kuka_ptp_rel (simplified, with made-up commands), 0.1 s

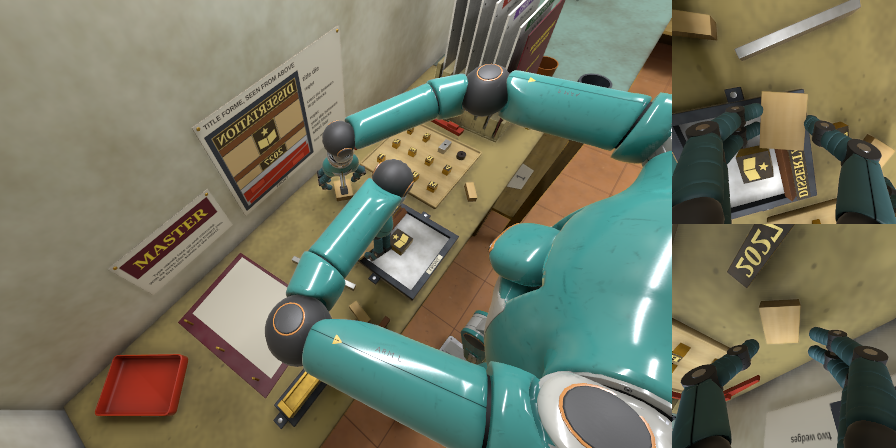R joints 96 23 -83 59 74 -82 10, 608 -50 59, 23 -21 -95, 66 75 0, 55, tips 0 -37 145, 12 35 146, -12 35 147. L joints 84 38 -70 108 -110 99 72, 434 72 73, 17 15 -97, 97 -23 13, 43, tips 0 30 145, 12 -31 146, -12 -31 146. Torso joints 470. Base. Camera 214 351 740, 39 -35 -85, -76 -64 -8

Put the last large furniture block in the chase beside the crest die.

R: PTP_REL {A1 -0.08, A2 -0.15, A3 -0.03, A4 -0.19, A5 0.01, A6 0.04, A7 -0.06}
R: GRIP(55.4)
L: PTP_REL {A1 2.66, A2 -2.13, A3 -3.55, A4 -1.56, A5 4.63, A6 -0.35, A7 5.22}
L: GRIP(28.6)
